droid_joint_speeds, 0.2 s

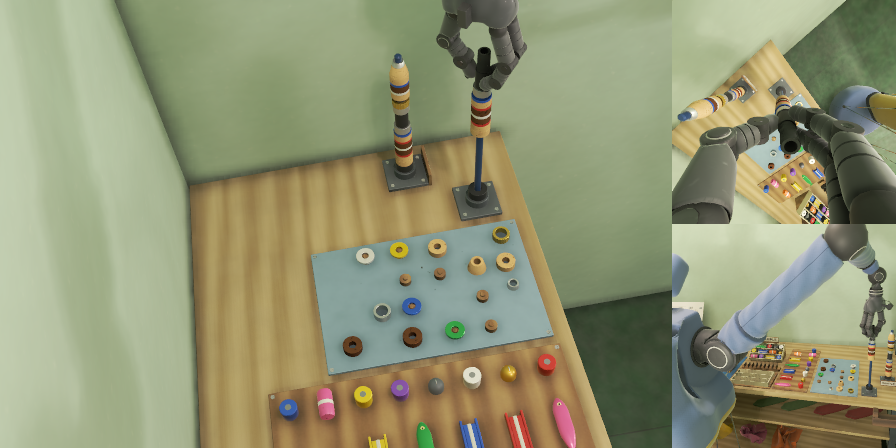R joints 0 132 -13 104 -70 38 -38, 517 -734 320, -5 0 -100, -80 60 4, 10, tips 0 -17 176, 15 15 178, -15 17 178. Torso joints 569. Base. Camera 696 201 1220, 5 -60 -80, -99 6 -11

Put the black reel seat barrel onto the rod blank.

[-0.03, -0.07, -0.01, 0.03, 0.05, -0.09, 0.05, 1.00, 0.000, 0.018, -0.010, 0.000, -0.012, -0.005, 0.000, -0.013, -0.005, 0.000, 0.000, 0.000, 0.00]
